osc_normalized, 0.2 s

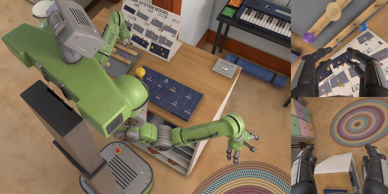R 379 -574 1075, 26 -33 -91, -96 6 -29, 126, tips 18 -74 147, 18 74 147, -18 74 147, -18 -74 147. L 567 347 974, 29 9 -95, 49 84 23, 36, tips 19 26 146, 18 -26 147, -18 -27 146, -18 26 146. Base. Camera -215 -575 2260, 36 37 -85, 67 -74 -3

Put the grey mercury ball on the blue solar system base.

[-0.003, 0.000, 0.001, 0.000, 0.000, 0.000, -1.00, 0.000, 0.000, 0.000, 0.000, 0.000, 0.000, 0.000, 0.000, 0.000, 0.000, 0.000, 0.000, 0.008, 0.006, -0.072, 0.007, 0.000, -0.017, 0.53, 0.000, 0.003, 0.000, 0.000, 0.007, 0.005, 0.000, 0.001, 0.000, 0.000, -0.003, 0.000, 0.000, 0.000, 0.000]
